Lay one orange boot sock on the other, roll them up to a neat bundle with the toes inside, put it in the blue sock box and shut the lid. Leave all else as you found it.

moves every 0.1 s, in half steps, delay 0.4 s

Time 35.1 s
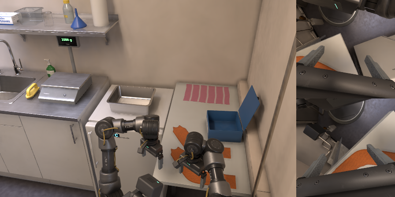C532 R542738448500600500432500574110e559703386 L498744483500600500432500574110e442707508

hold
R500498500 L500498500
R500494500e500494500 L500494500e500494500
R500486500e500486500 L500486500e500486500
R500478500e500476500 L500478500e500476500
R500472500e500470500 L500472500e500470500
R500464500e500464500 L500464500e500464500
R500458500e500458500 L500458500e500458500
R500452500e501454499 L500450500e499454501
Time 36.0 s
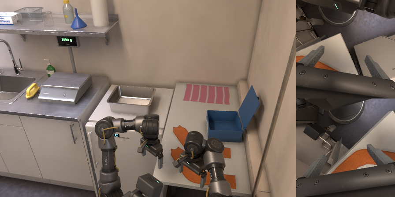C532 R542737448500600500432500574110e559702386 L498743483500600500432500574110e442706508

R500446500e504454499 L499446499e497454500
R500442500e506456500 L500442500e494454500
R499448499e503456500 L500448500e497454500
R499452499e501454499 L500452500e500454500
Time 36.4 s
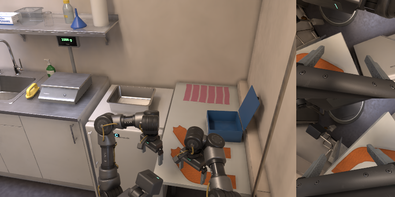C532 R542730448500600500432500574110e559696386 L498736483500600500433500574110e442699508

R500454500e499454499 L500456500e500454500
R500454500e500454500 L500454500e500454500
R500454500e500454500 L500454500e500454500
R500454500e500454500 L500452500e500454500
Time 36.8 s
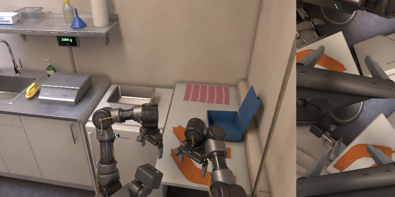C532 R542719448500600500432500574110e560687386 L498725483500600500432500574110e441690508

R500454500e500454500 L500454500e500454500
R500458500e499454499 L499458499e501454501
R500456500e500454500 L499456499e500454500
R500454500e500454500 L500454500e500454500
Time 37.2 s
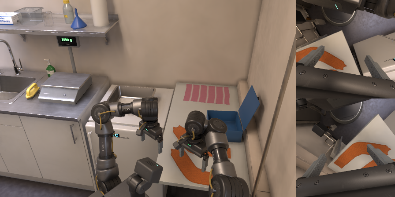C532 R542710448500600500432500574110e560678386 L498716483500600500432500574110e441681508

R500452500e501454499 L500450500e500454500
R500454500e500454500 L500454500e500454500
R500454500e500454500 L500454500e501454499
R500456500e500454500 L500456500e501454499
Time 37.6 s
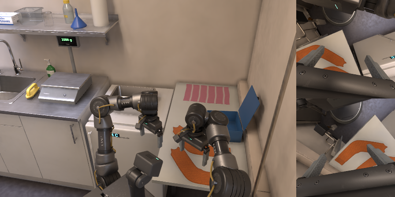C532 R542701448500600500432500574110e560669386 L498707483500600500432500574110e441672508

R500456500e499454499 L500456500e501454499
R500452500e500454500 L500454500e500454500
R499452499e500454500 L500454500e500454500
R499454499e500454500 L500454500e500454500
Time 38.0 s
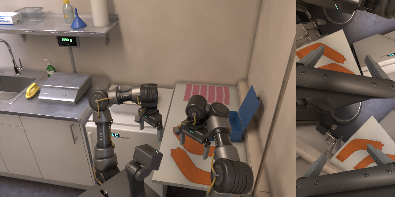C532 R542692448500600500432500574110e560660386 L498698483500600500432500574110e441663508

R500458500e499454499 L500456500e501454501
R500454500e500454500 L500452500e500454500
R500454500e500454500 L500454500e500454500
R500452500e501454499 L500452500e500454500
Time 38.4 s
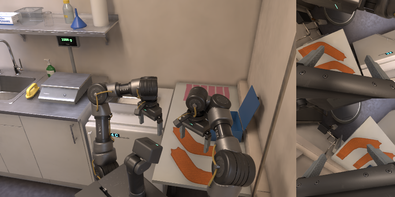C532 R542683448500600500432500574110e560651386 L498689483500600500432500574110e441654508

R500454500e500454500 L499456499e500454500
R500454500e500454500 L500454500e500454500
R500454500e500454500 L500454500e500454500
R500454500e500454500 L501452499e500454500
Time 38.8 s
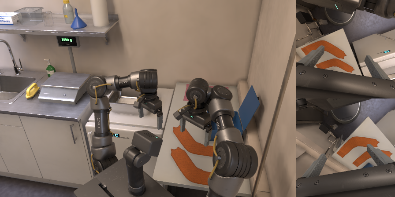C532 R542673448500600500432500574110e560639386 L498679483500600500432500574110e441643508

R500454500e500454500 L501454499e500454500
R500454500e500454500 L500456500e500454500
R500454500e500454500 L500454500e500454500
R500454500e500454500 L500454500e500454500
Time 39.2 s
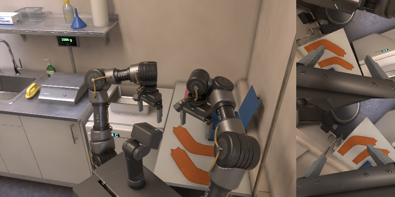C532 R542665448500600500432500574110e560633386 L498671483500600500432500574110e441636508

R500454500e500454500 L500454500e500454500
R499456499e500454500 L499456499e500454500
R499456499e500454500 L499454499e500454500
R500454500e500454500 L500454500e500454500
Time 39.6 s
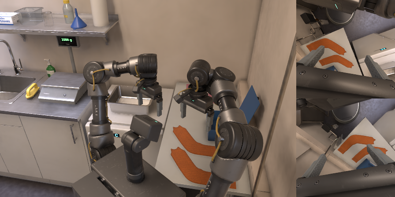C532 R542656448500600500432500574110e560624386 L498662483500600500432500574110e442627508

R500456500e499454499 L500456500e501454501
R500462500e496454498 L500462500e503454500
R500468500e494456500 L500468500e506456500
R500476500e496466501 L500476500e504468499
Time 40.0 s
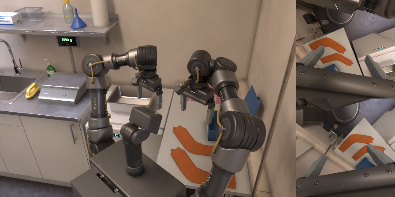C532 R542648448500600500432500574110e560615386 L498654483500600500432500574110e442618508

R501484499e500480500 L500484500e503482500
hold
hold
hold
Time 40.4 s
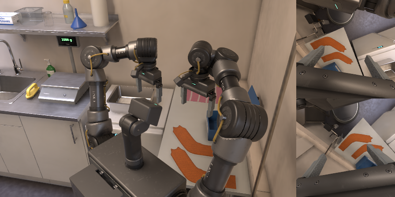C532 R542640448500600500432500574110e560606386 L498646483500600500433500574110e442610508

E497504
E485524
E466553
E450579
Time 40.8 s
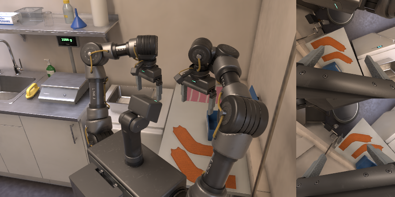C532 R542638448500600500432500574110e559603386 L498644483500600500432500574110e442607508

E444587
E454571
hold
hold
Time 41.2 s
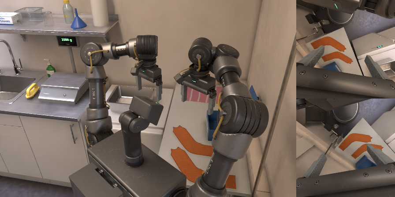C532 R542638448500600500432500574110e559603386 L498644483500600500432500574110e442607508

hold
hold
hold
hold
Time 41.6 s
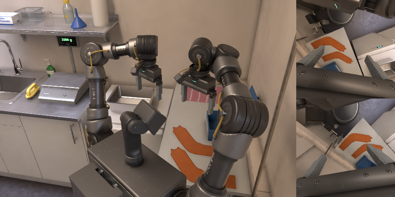C532 R542638448500600500432500574110e559603386 L498644483500600500432500574110e442607508

hold
B500500501
B500500506
B500500514
B500500523
R496498502 B500500530
B500500538
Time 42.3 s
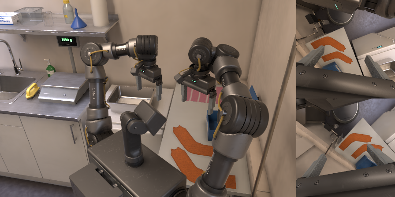C532 R542638449500600500432500573110e560603387 L498644483500600500432500573110e442607508

B500500545
B500500551
L497500500 B500500557
B500500564
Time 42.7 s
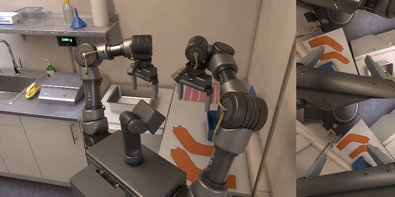C532 R539638453500600500427500568110e561603391 L492644484500600500427500569110e436607506

R499500501 B500500569
B500500572
B500500577
B500500581
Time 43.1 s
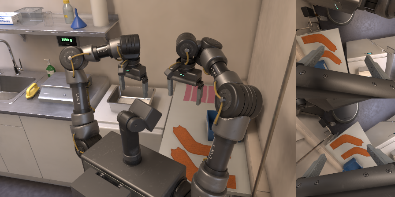C532 R531638463500600500417500556110e562603404 L480644486500600500417500556110e422607500

B500500583
B500500585
B500500585
R499500498 B500500586
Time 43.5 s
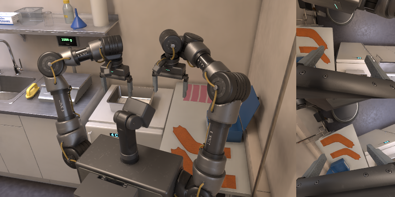C532 R517638474500600500407500537110e561603423 L462644486500600500407500537110e404607486

B500500586
B500500585
B500500583
B500500579
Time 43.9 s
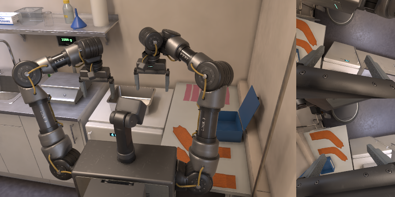C532 R499638483500600500401500513110e554603444 L443644480500600500401500513110e386607467

B500500575
B500500571
B500500567
B500500562
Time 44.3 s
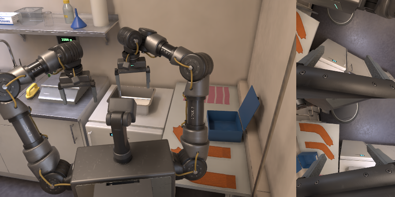C532 R480638486500600500401500488110e542603462 L426644470500600500401500488110e374607443

R502500500 B500500556
B500500549
B500500542
B500500535
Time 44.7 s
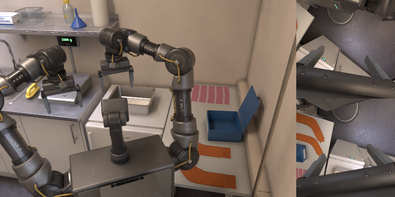C532 R464638486500600500405500468110e529603475 L415644459500600500405500468110e369607421

B500500527
B500500520
R502500501 L501500502 B500500511
B501500505
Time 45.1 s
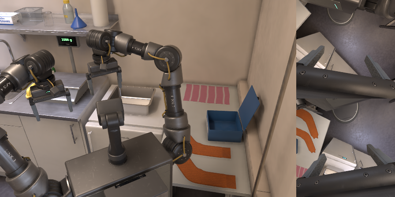C532 R453638483500600500411500455110e519603483 L408644450500600500411500455110e368607405

B507500500
B518500499
R498500506 L498500506 B529500499
B540500500
